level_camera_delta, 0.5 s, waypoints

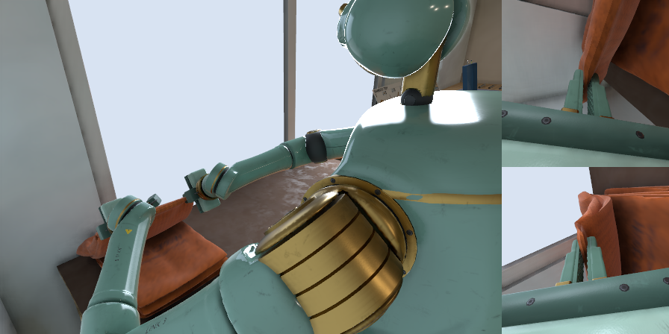R -207 433 811, -59 53 61, 37 85 -37, 7. L -373 430 652, -59 52 62, 36 85 -38, 8. Base. Camera 632, -2 39 92, 100 5 0

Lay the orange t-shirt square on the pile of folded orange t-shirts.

R554577447496501496497 L554577447496500497498 B500500500
